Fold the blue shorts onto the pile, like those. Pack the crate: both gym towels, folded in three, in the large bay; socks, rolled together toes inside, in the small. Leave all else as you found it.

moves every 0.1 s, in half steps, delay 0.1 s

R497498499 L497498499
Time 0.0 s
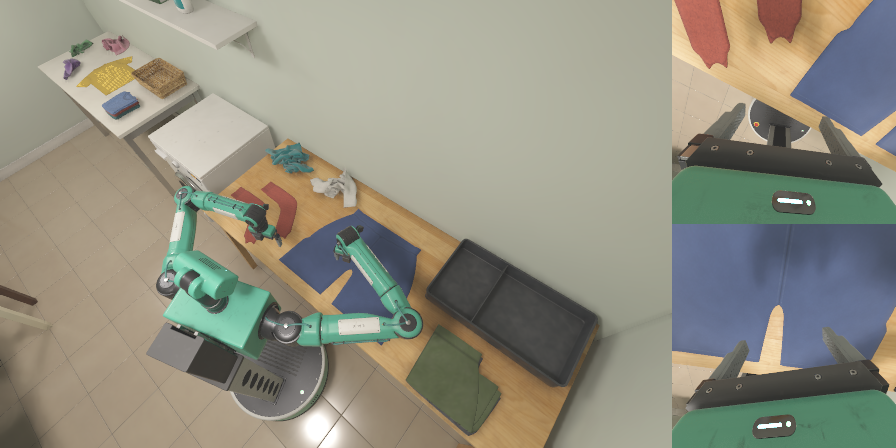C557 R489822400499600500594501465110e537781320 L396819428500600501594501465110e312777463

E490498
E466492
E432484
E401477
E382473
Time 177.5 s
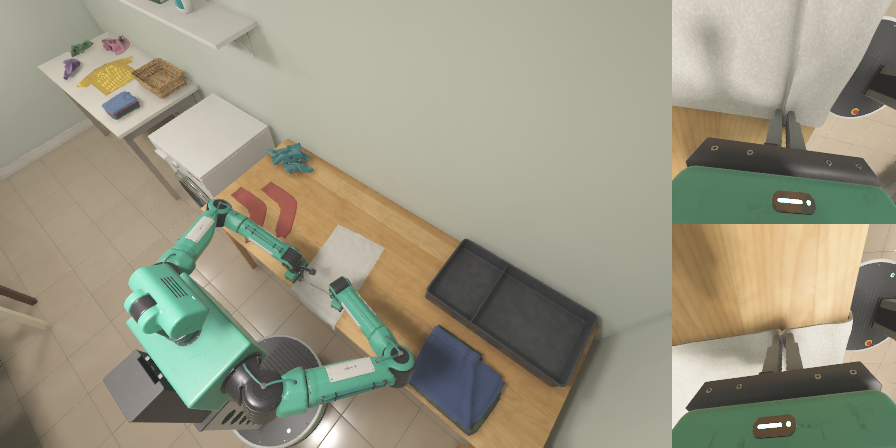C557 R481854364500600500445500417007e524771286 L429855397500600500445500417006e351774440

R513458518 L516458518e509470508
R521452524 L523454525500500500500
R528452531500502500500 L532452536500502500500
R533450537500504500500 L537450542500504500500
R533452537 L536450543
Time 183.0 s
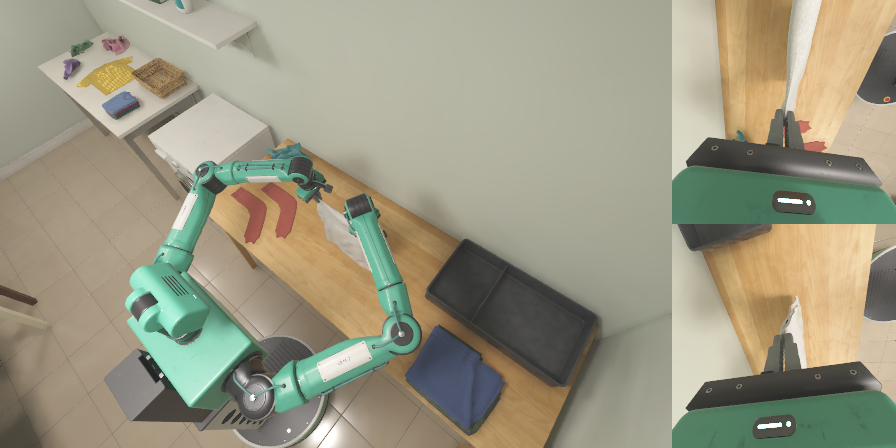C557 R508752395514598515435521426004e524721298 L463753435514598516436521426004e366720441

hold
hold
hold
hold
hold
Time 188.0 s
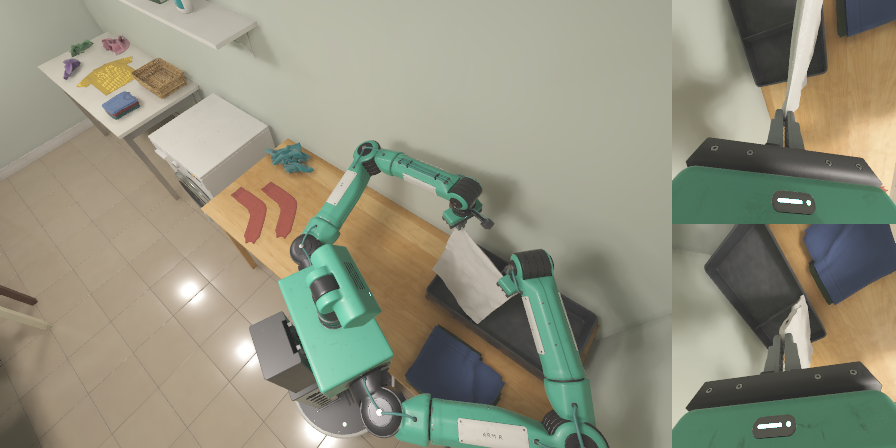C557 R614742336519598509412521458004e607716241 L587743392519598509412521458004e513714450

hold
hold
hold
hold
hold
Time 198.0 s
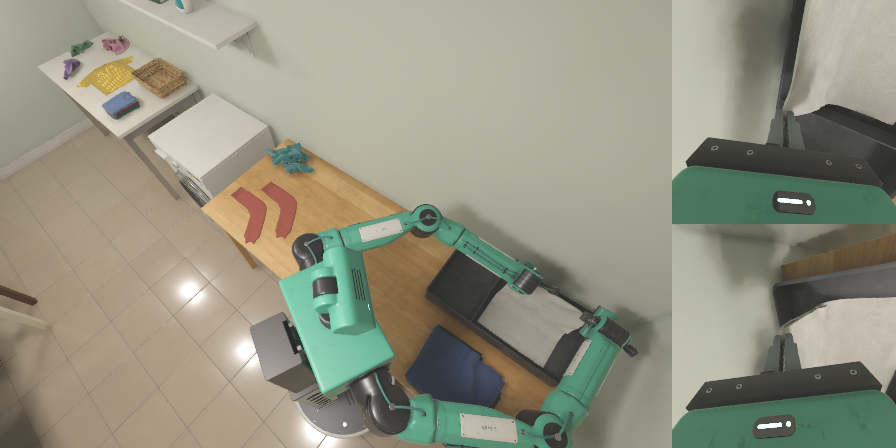C557 R701803331538582544446558438004e609754244 L655803372538582544446558439004e555737395

R519532527505502495500 L519532527505500495500
R515532526505502495500 L517532524505500495500
R515530524505500495500 L515532524505500493500
R515532522505500495500 L515532524507500493500
R513530522505500495500 L515530522e504526466
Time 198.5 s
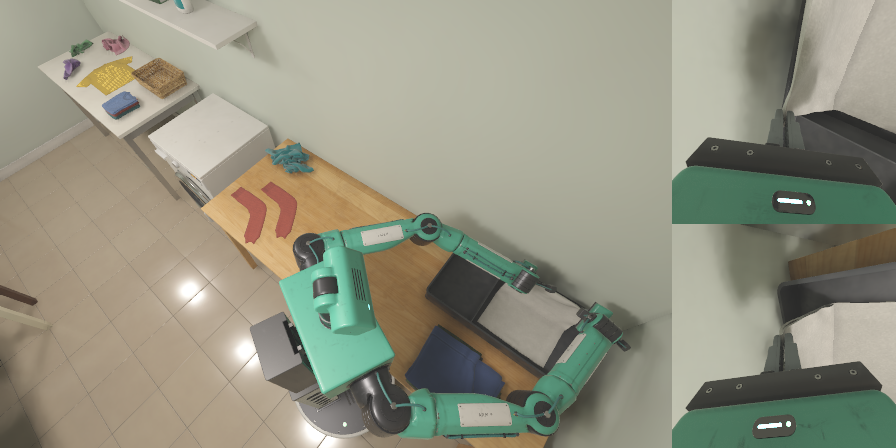C557 R707813338541578547448562441004e609760256 L661813379541578547449563441004e556745391

R506516513 L508518513e503518472
R500504504
L496494501502500498500
R494494501
hold
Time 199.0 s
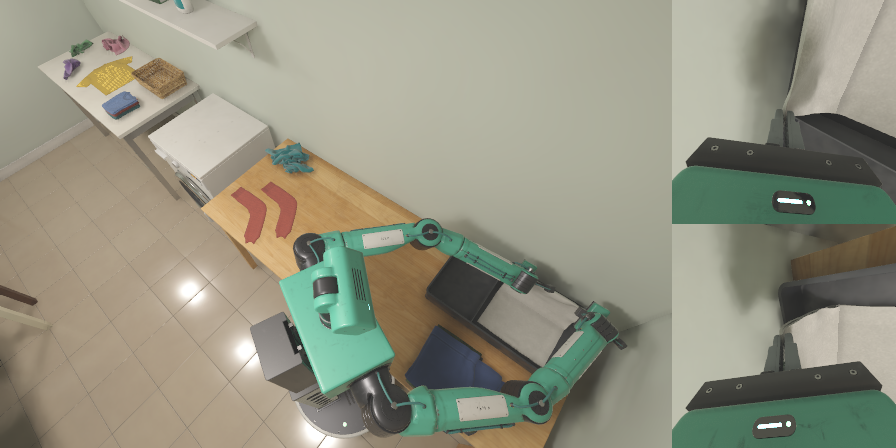C557 R709817341542577548449564442004e608763262 L663816381542576549449564443004e556748388

hold
R494494499 L496498501
hold
hold
R494494499
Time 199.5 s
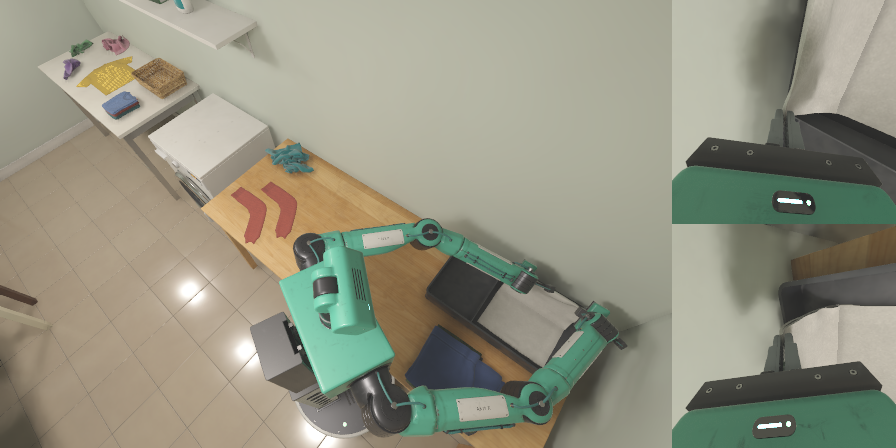C557 R709816341542577548449564442004e608763262 L663816381542576549449564443004e556748388

hold
hold
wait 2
R501496508505500495500 L503496508505500495500
R508494517509500491500 L510496517509500491500
R511496522511500489500 L512496520509500489500
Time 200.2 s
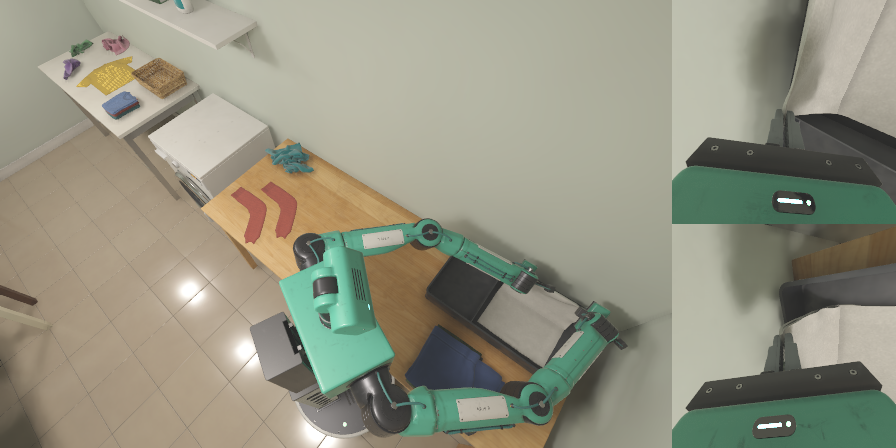C557 R710816341543576549450565443004e608763262 L663816382543575550450566443004e556748388

R510494515511500491500 L508496517509500491500
R494492497505500495500 L494494499504500497500
R476490479498500500500 L477494477498500502500
R468490468494500503500 L469492470495500505500
R468490468493500505500 L469492470493500505500
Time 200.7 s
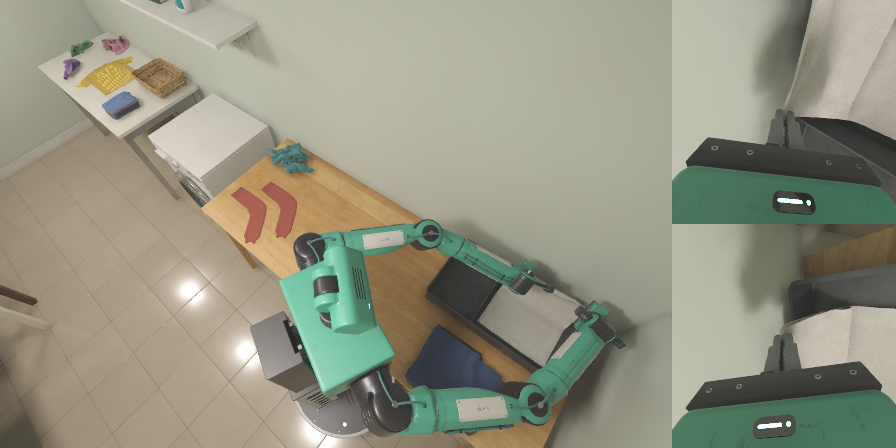C557 R711816342547571553453570447004e608765259 L664816383546571553453570446004e556748388

R469492472493500507500 L469494472493500505500
R469494472493500507500 L469498474493500507500
R471498472493500505500 L471502474493500507500
R473504473495500505500 L473504474493500505500
R473506474495500505500 L475506475493500505500e500500496
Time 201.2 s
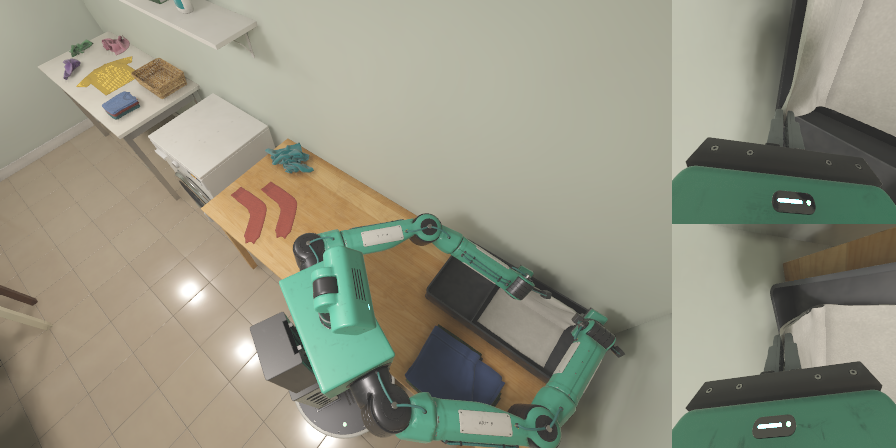C557 R703815334543577548449564442004e608762247 L657815375542577548449564442004e555745392

R475506475493500505500 L475508475493500505500
R475506477493500505500 L475506475493500505500
R475506475493500505500 L473508476493500505500
R473506476493498505500 L473506476493500505500
R473506474493498505500 L475508475493500507500
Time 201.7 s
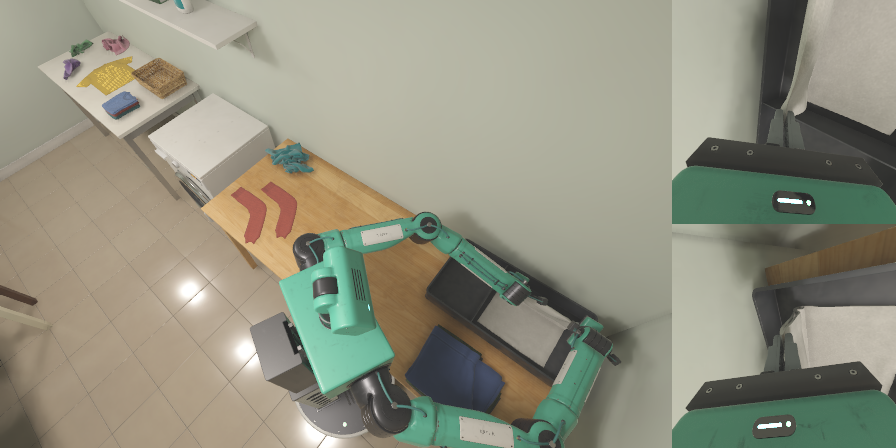C557 R697818327539581544446558439004e607762239 L651818367538581544446558439004e555745393

R477512477493500507500 L477514477493500507500
R480518479493500505500 L478520479493500505500
R478522483493500505500 L478522481493500505500
R478520481495500505500 L480522483493500505500
R478520479493500505500 L480520481493500505500
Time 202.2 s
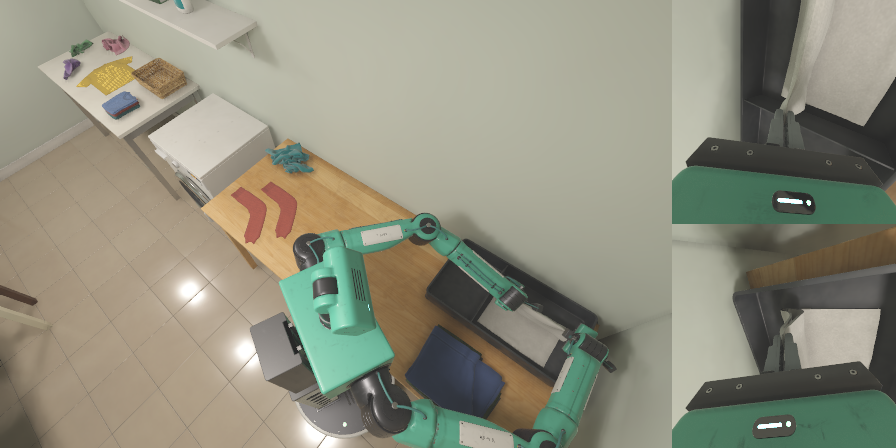C557 R691823320535585539444552436004e606762233 L645823361534586539443552436004e555747393

R478520479493500505500 L478520479493500505500e501510490
R478522481493500505500 L476522479
R480520483493500505500 L480520481496500503500
R487510490 L487512490496500503500
hold
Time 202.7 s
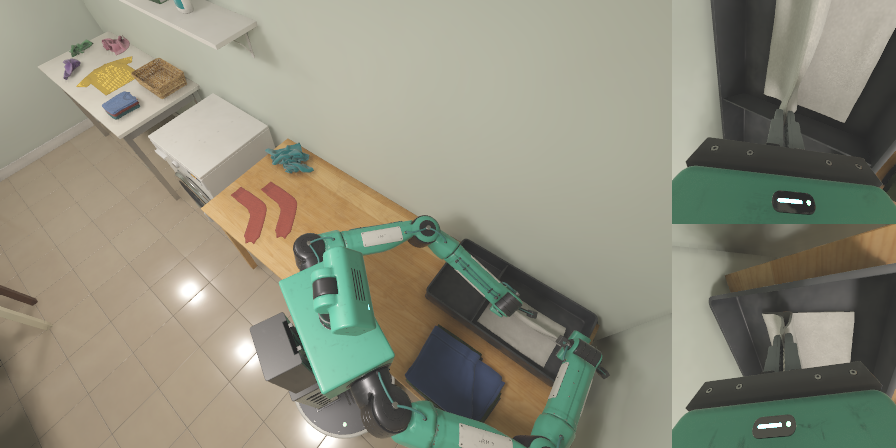C557 R687829315531589535442546433004e605763230 L640829356530589535442546433004e555750392

hold
hold
hold
hold
R498496500
hold
R498496500
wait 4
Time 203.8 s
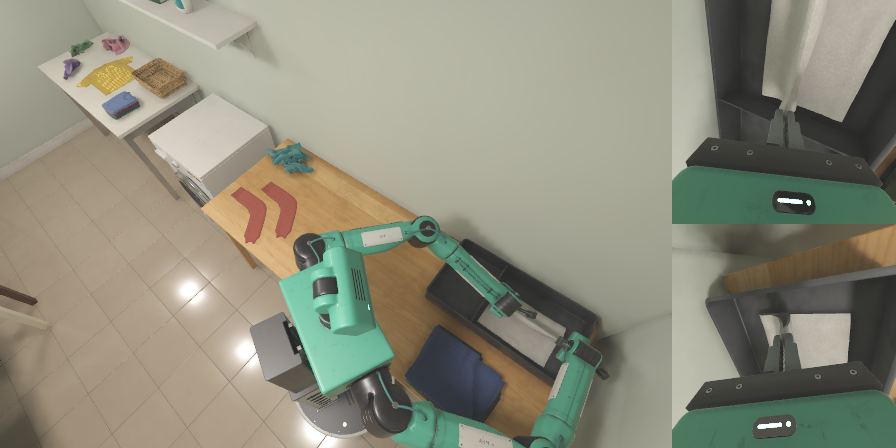C557 R687829314530589534441546433004e604763230 L640829355530589534441545433004e555750392

hold
R489512493498500504500 L489512491498500502500
R482526484495500505500 L482526484495500505500
R478532479493500505500 L478532479493500505500
R478532479493500505500 L478532481493500505500
R478532479493500505500 L478532481493500505500
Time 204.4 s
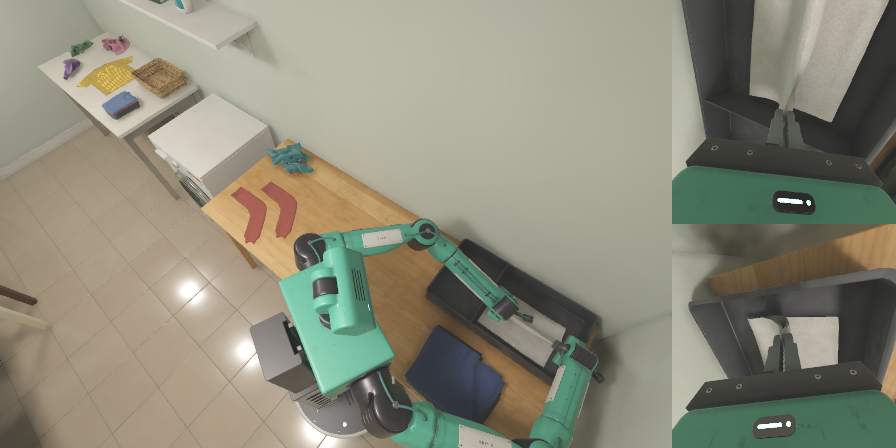C557 R684835311527591531440542432004e604765228 L637835352527591531440542432004e555754391

R478530481493500505500 L480532481493500505500
R480532483493500507500 L482532484493500505500
R484532486491500507500 L484532486491500507500
R486532486491500505500 L484534486491500507500
R485528488493500505500 L485530488493500505500e498520486
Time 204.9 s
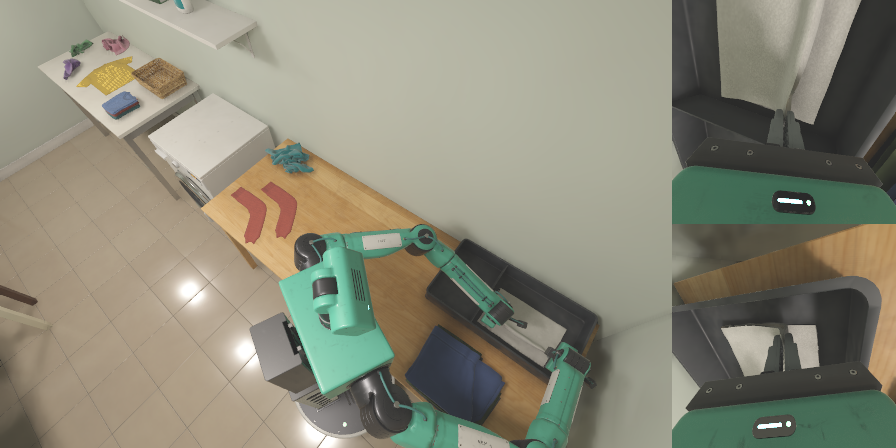C557 R679845306522594525438534429004e603767228 L633845347522594525438534429004e554760390

R487520488495500505500 L487520490496500503500
R489508493 L489506493
R491502493498500502500 L491502493498500502500
R493500495496500501500 L493502495498500502500
R494500497 L494500497498500502500
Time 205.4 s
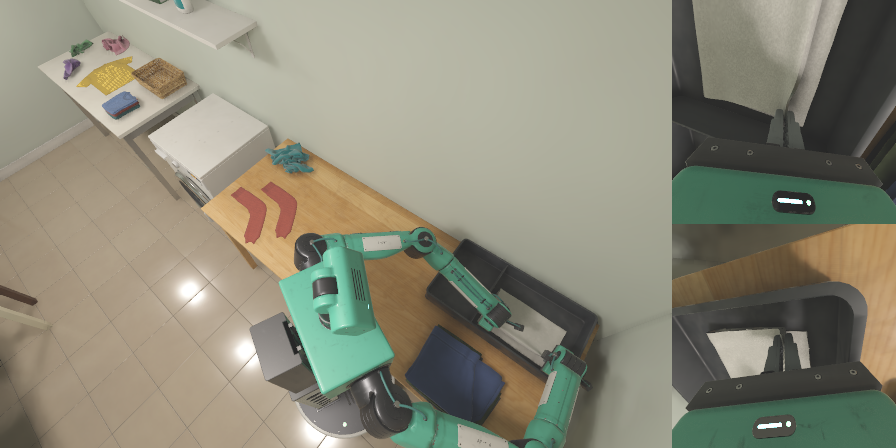C557 R677849303520595523437530428004e602769228 L631849344520595523437530428004e553763388

hold
hold
hold
R496498500500500500510 L496498500500500500510
R494498499 L494498499498500500511
R494496499 L494498497498500502500
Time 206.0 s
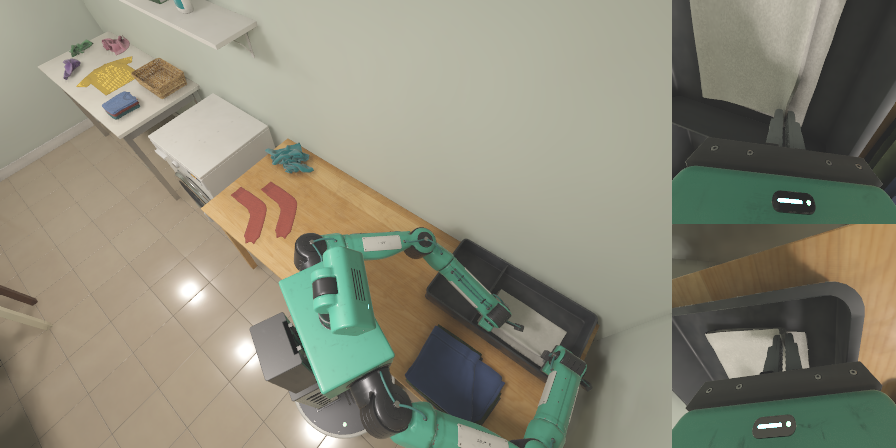C557 R677850303519596522437529428014e602769228 L630849344519596523437530428014e553763388

R494496499498500502508 L496498500498500502507
R496496498 L496498500
R494496497 L494498497
R491496493496500503500 L489496493496500503500
R485496488493500505500 L484494486493500505500
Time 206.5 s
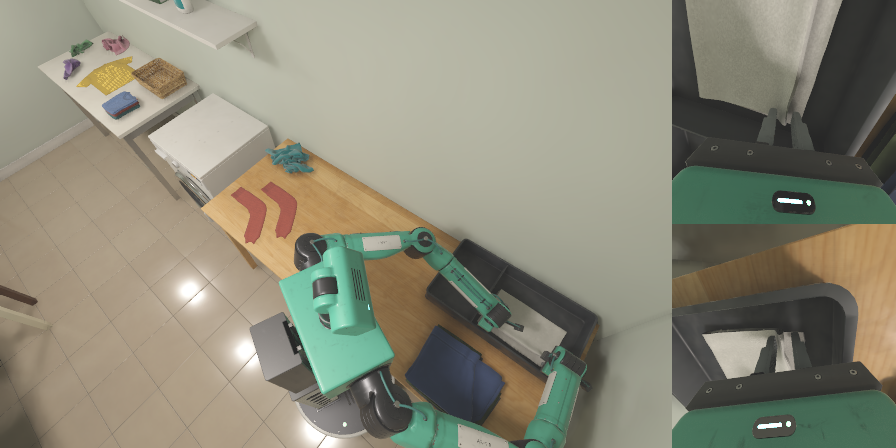C557 R676849302519596521437528428022e602768227 L630850343518596521437528428022e553764389

R484494486493500505500 L484496486493500505500
R484490486493500505500 L483492488493500505500
R489470491495500505500 L489472493495500505500
R494448497498500504503 L494448497498500504503
R498436500498500502500 L498438500498500502500e503466512
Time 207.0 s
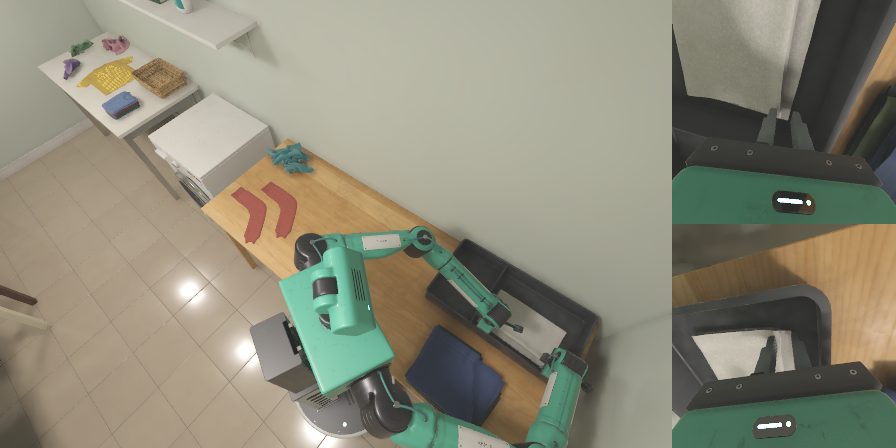C557 R673847299513598516435521427022e602766226 L627847340513598516436521426022e553763390

R498438502 L498438502498500502500e505468509
R498438502498500502500 L496440501498500502500e503468510
R496440503496500501509 L496440503498500502509
R488442519 L488442519
R480444534500500500508 L478446534500500500509
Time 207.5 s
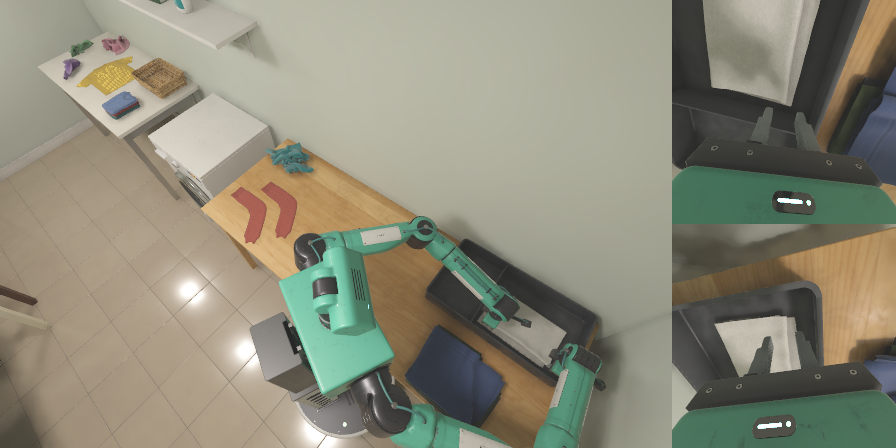C557 R673831299512598513435518426034e603759223 L626830340512598514435518426034e554754395

R473444543 L473446543
R473446543500500500509 L471448543498500502508
R473448541 L473448541
R473448541500500500509 L473448539500500500509e482466544
R473448541 L473448541
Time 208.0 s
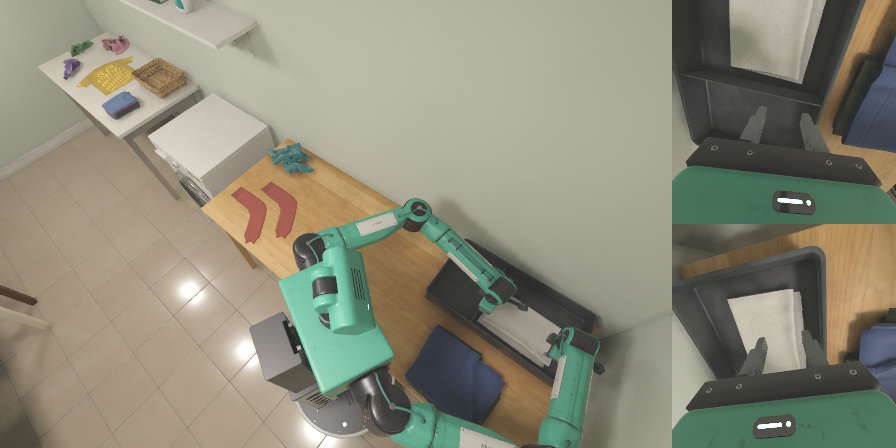C557 R667816309512598513435518426051e605754226 L620816350511599513435517426051e550746409

R475450539 L473452539
R483468524 L483470524
L493488507
R498498500
hold
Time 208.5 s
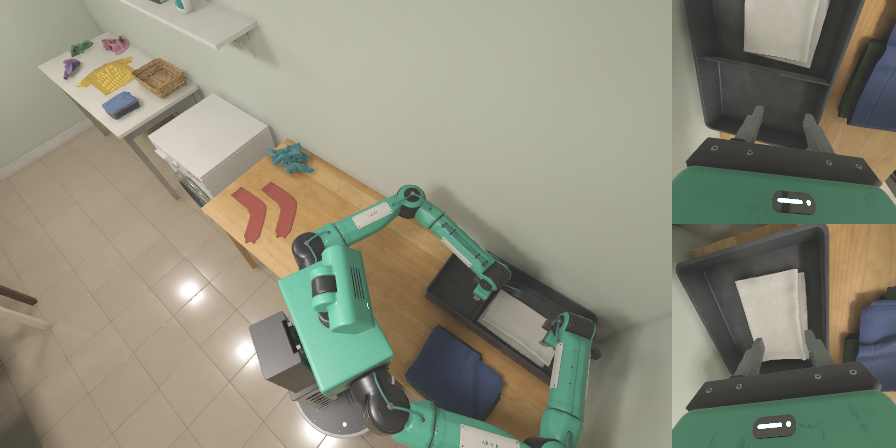C557 R662807317512598513435518426060e607750229 L615807358512598513435517426060e546740418

hold
hold
R496496503 L496498503
hold
hold
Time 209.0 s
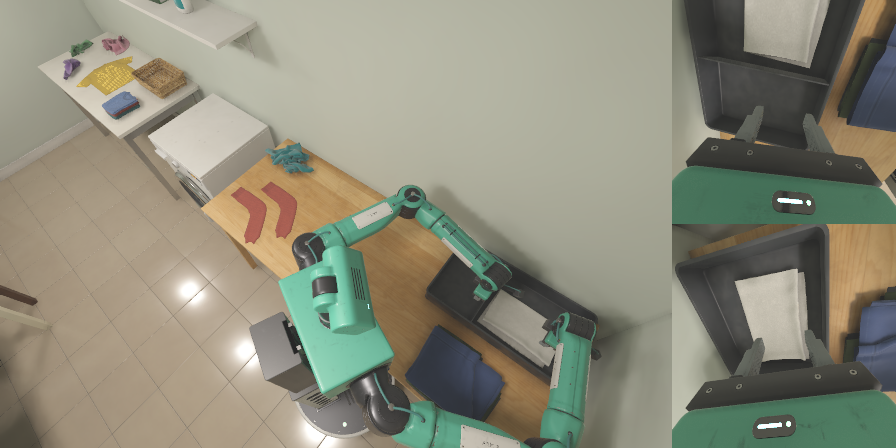C557 R662807317512598513435518426060e607750229 L615807358512598513435517426060e546739418

hold
B500501500
B498505502
B496512504
B495518506
B493524508
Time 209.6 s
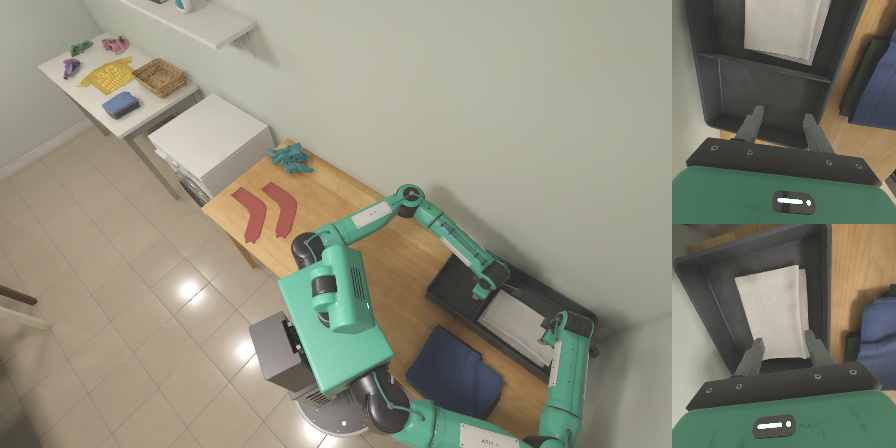C557 R661807319511598514435518426060e605750232 L614807360511598513436517426060e543739420

B491529510
B490535512
B488540513
B486545515
B485549517
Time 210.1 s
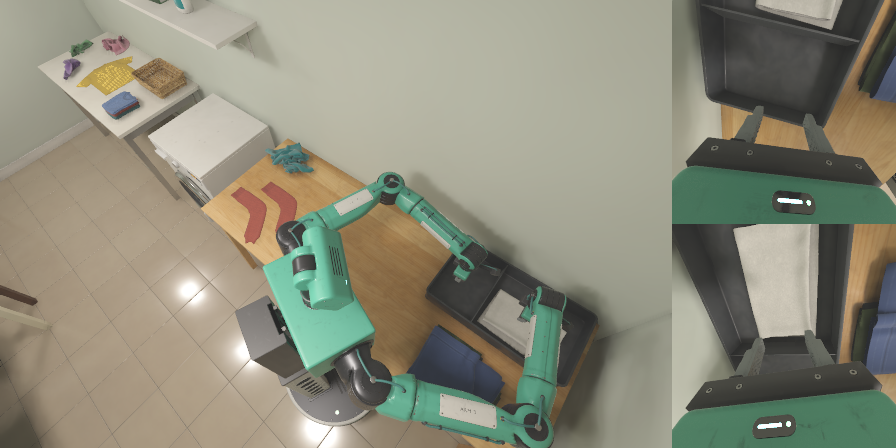C557 R648807341511598514439518423060e596750251 L599807379511598514439517423060e526739437

L496498501 B484553519
B482557520
B481560520
B480563521
B480565523
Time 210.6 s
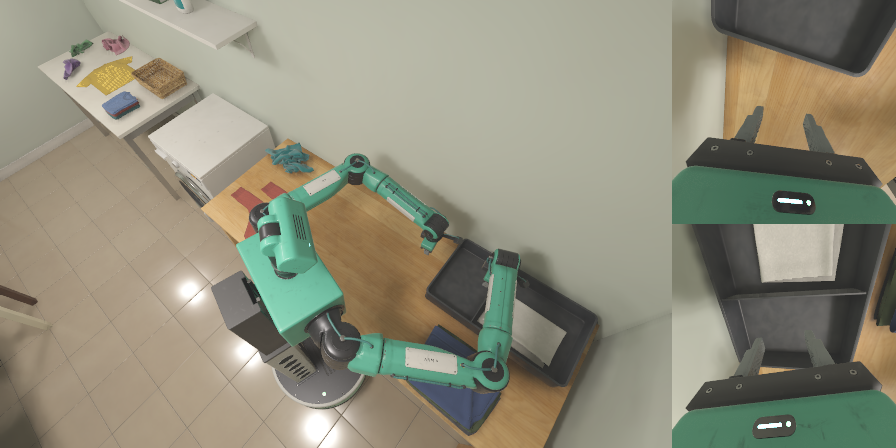C557 R623807376510598515444518419060e578750282 L572807411510598514444517419060e495739463

B479567524
B479568523
B478569523
B478570524
B478569524
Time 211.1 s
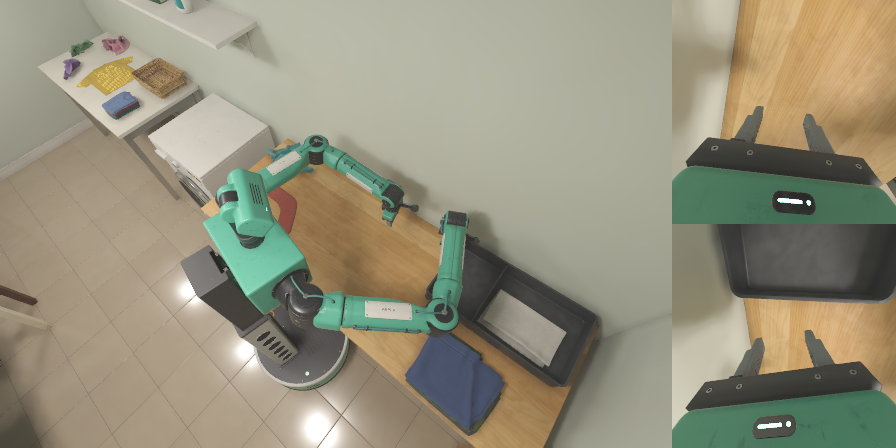C557 R589807417509598515452518414060e553750320 L536807448509598515452517414060e455740493

B478569524
B479567523
B480564522
B481562522
B482559520
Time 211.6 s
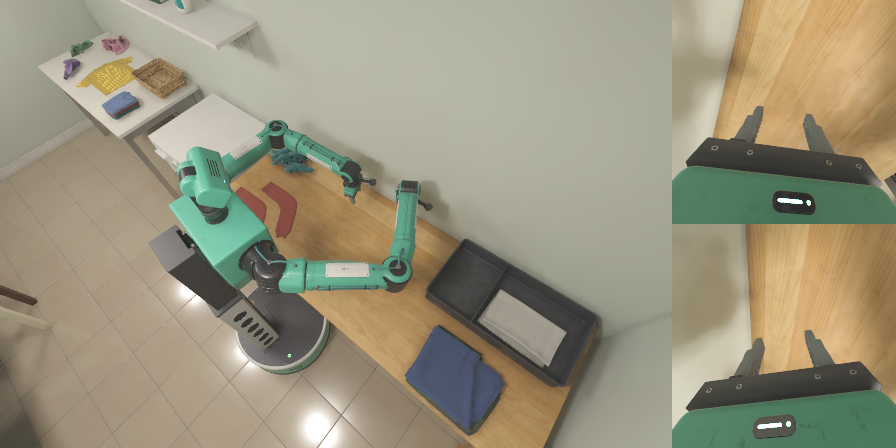C557 R552807456507598516460518410060e525750356 L495807482507598516460517410060e411740519

B482556519
B483553518
B485548517
B487543515
B488539513
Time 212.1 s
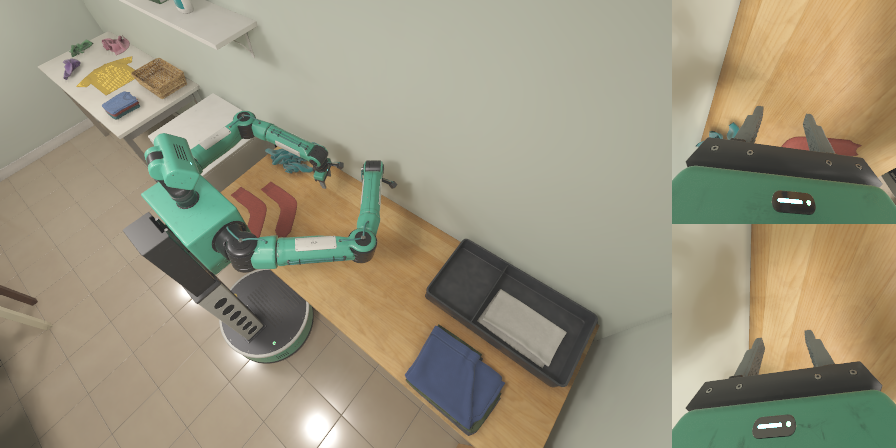C557 R519807484506598516466518408060e499750382 L461807506506598516466517408060e375740537

B490533511
B492527509
B494522508
B495516506
B497509503
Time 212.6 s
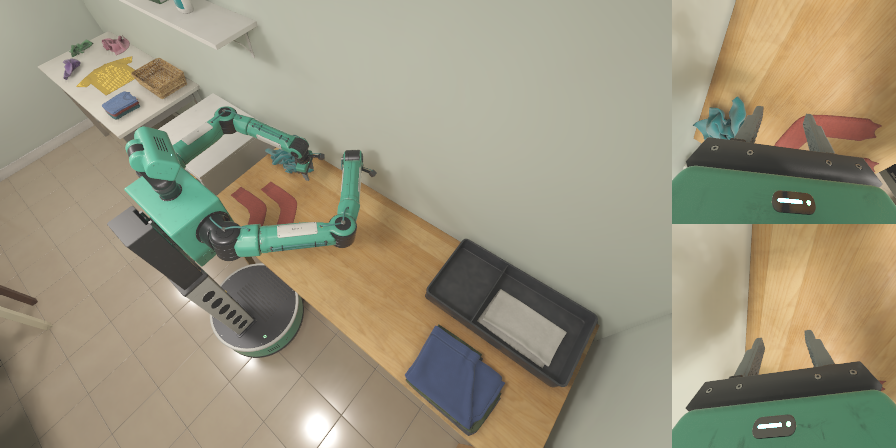C557 R501807499506598517470518406060e484750397 L442807518506598516470517406060e353740546

B499504501
hold
hold
hold
hold
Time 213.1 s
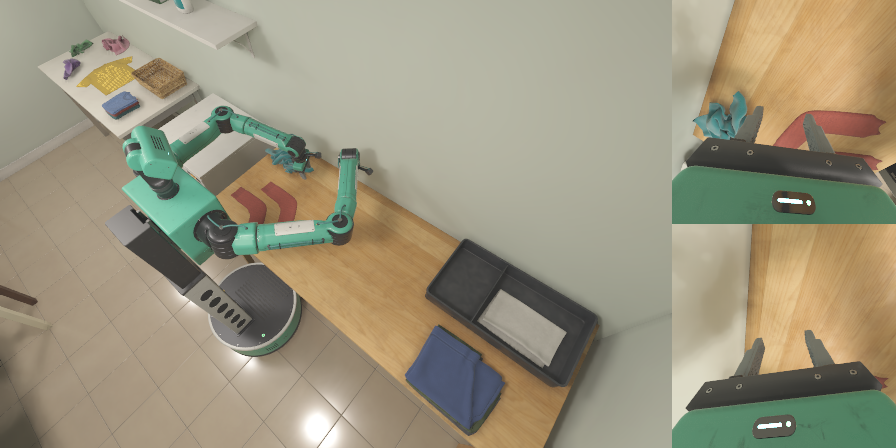C557 R497807502505598517470518406060e482750399 L438807520505598517470517406060e350740547

E502500
E519503
E548508
E578513
E596516
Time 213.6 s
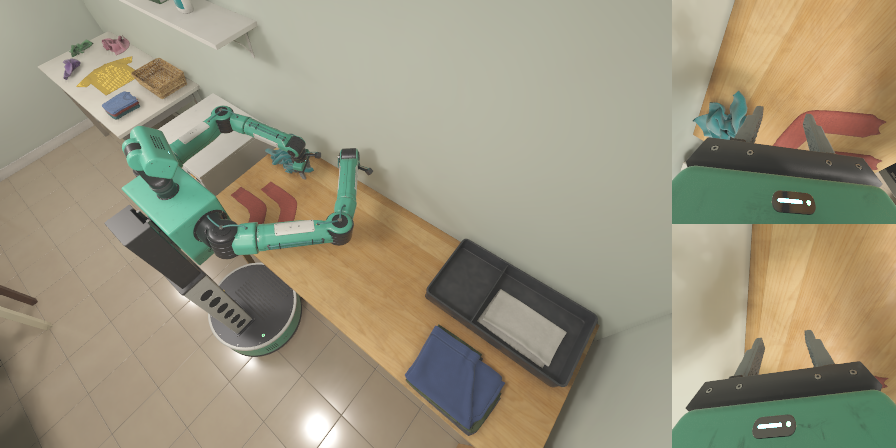C557 R497807502505598517470518406060e482750399 L438807520505598517471517406060e350740547

E594516
E571512
hold
hold
hold
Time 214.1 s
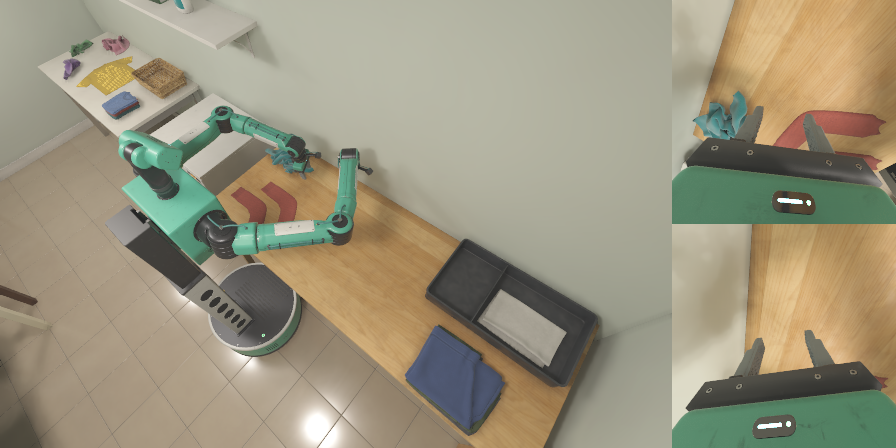C557 R497807502505598517470518406060e482750399 L438807520505598517470517406060e350740547

hold
hold
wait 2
R475496473497492499500 L474500519498486497506
R454496448496482500500 L453504538497474495513
R444496437496478500500 L443504546495468496500
